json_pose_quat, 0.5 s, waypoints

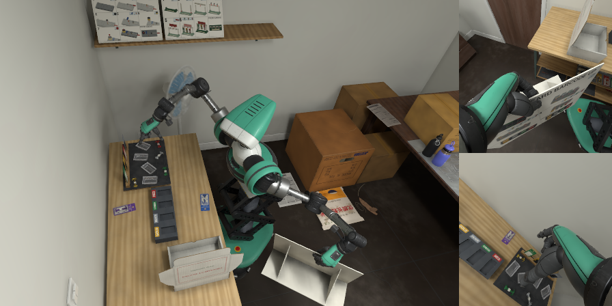R 532 -166 437, 0 0 -100, 100 0 0, 72, tips 15 -12 123, 15 106 124, 6 44 75, -10 40 66, -22 39 60. L -15 628 225, 3 -56 -83, -83 -47 28, 0, tips 15 -40 124, 20 -53 126, 4 -52 125, -13 -49 121, -27 -49 109. Base. Camera 723 1015 1553, -34 -61 -71, -90 43 7
{"right": {"position": [0.532, -0.166, 0.437], "rotation": [0.001, 0.707, 0.707, -0.003], "gripper": 0.072, "thumb": [0.015, -0.012, 0.123], "index": [0.015, 0.106, 0.124], "middle": [0.006, 0.044, 0.075], "ring": [-0.010, 0.040, 0.066], "little": [-0.022, 0.039, 0.060]}, "left": {"position": [-0.015, 0.628, 0.225], "rotation": [0.250, 0.845, -0.448, 0.153], "gripper": 0.000, "thumb": [0.015, -0.040, 0.124], "index": [0.020, -0.053, 0.126], "middle": [0.004, -0.052, 0.125], "ring": [-0.013, -0.049, 0.121], "little": [-0.027, -0.049, 0.109]}, "base": [0.000, 0.000, 0.000]}

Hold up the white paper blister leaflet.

{"right": {"position": [0.530, -0.171, 0.438], "rotation": [0.000, 0.707, 0.707, 0.000], "middle": [0.006, 0.044, 0.074], "ring": [-0.010, 0.040, 0.067], "little": [-0.021, 0.039, 0.059]}, "left": {"position": [-0.016, 0.624, 0.228], "rotation": [0.249, 0.845, -0.449, 0.152], "thumb": [0.018, -0.069, 0.109], "index": [0.020, -0.033, 0.116], "middle": [0.004, -0.048, 0.123], "ring": [-0.012, -0.045, 0.119]}, "base": [0.010, 0.026, 0.040]}
